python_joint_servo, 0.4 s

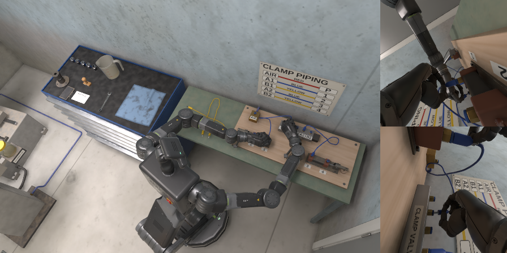R joints 65 42 -49 58 139 -40 -140, 729 -278 76, 91 18 -37, -6 94 32, 0, tips 17 40 105, 20 51 107, 7 44 67, -10 42 60, -22 41 55. L joints 77 4 -86 84 -7 -25 -1, 569 -231 99, 94 -31 -17, 29 95 -11, 0, tips 16 -42 108, 19 -55 109, 6 -45 63, -10 -43 56, -22 -42 51. Torso joints 234. Base. Camera -91 -534 1594, 25 42 -87, 66 -73 -16
right.servo_j([1.127, 0.737, -0.859, 1.005, 2.423, -0.700, -2.441])
right.gripper.move(0.000)
right.move_thumb(0.017, 0.040, 0.105)
right.move_index(0.020, 0.051, 0.107)
right.move_middle(0.007, 0.044, 0.067)
right.move_ring(-0.010, 0.042, 0.060)
right.move_little(-0.022, 0.041, 0.055)
left.servo_j([1.336, 0.063, -1.493, 1.471, -0.116, -0.441, -0.014])
left.gripper.move(0.000)
left.move_thumb(0.016, -0.042, 0.108)
left.move_index(0.019, -0.055, 0.109)
left.move_middle(0.006, -0.045, 0.063)
left.move_ring(-0.010, -0.043, 0.056)
left.move_little(-0.022, -0.042, 0.051)
torso.move(0.234)
base.move(0.000, 0.000, 0.000)

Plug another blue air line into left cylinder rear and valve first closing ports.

right.servo_j([1.129, 0.735, -0.858, 0.999, 2.424, -0.704, -2.443])
right.move_thumb(0.018, 0.041, 0.105)
right.move_index(0.020, 0.050, 0.106)
right.move_little(-0.021, 0.040, 0.054)
left.servo_j([1.315, 0.060, -1.500, 1.458, -0.127, -0.435, -0.011])
left.move_thumb(0.022, -0.065, 0.090)
left.move_index(0.024, -0.033, 0.092)
left.move_middle(0.006, -0.045, 0.062)
left.move_ring(-0.011, -0.043, 0.056)
left.move_little(-0.021, -0.042, 0.051)
